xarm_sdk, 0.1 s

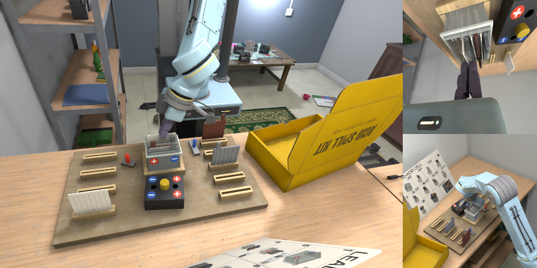R 546 -195 140, 0 -37 -93, 100 0 0, 2. Camera 1003 -245 513, -74 24 -63, 25 97 8
arm.set_servo_cartesian([545.8, -195.2, 140.3, 179.7, 22.0, 90.0])
arm.set_gripper_position(20)

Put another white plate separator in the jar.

arm.set_servo_cartesian([545.8, -195.2, 127.3, 179.7, 22.0, 90.1])
arm.set_gripper_position(0)
